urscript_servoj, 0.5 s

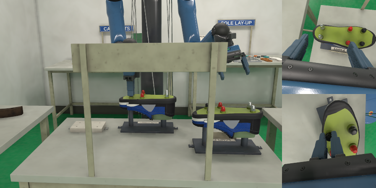R joints -19 24 82 0 -105 -67, 547 -50 971, 0 0 -100, -100 6 0, 14. L joints 19 19 100 0 -79 160, 639 408 1085, 61 21 -77, 6 -97 -21, 94. Torso joints 800. Base. Camera 1803 151 1304, -96 -12 -26, -12 99 -2
servoj([-0.3400, 0.4140, 1.4226, 0.0025, -1.8397, -1.1729]) # right
rq_move(216) # right
servoj([0.3323, 0.3310, 1.7508, 0.0022, -1.3831, 2.8007]) # left
rq_move(0) # left
set_torso([0.800])
set_base([0.000, 0.000, 0.0000])

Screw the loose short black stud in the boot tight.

servoj([-0.3428, 0.4156, 1.4187, -0.0036, -1.8389, -0.1053]) # right
rq_move(232) # right
servoj([0.3323, 0.3316, 1.7497, 0.0022, -1.3827, 2.8007]) # left
set_base([0.000, 0.000, 0.0001])
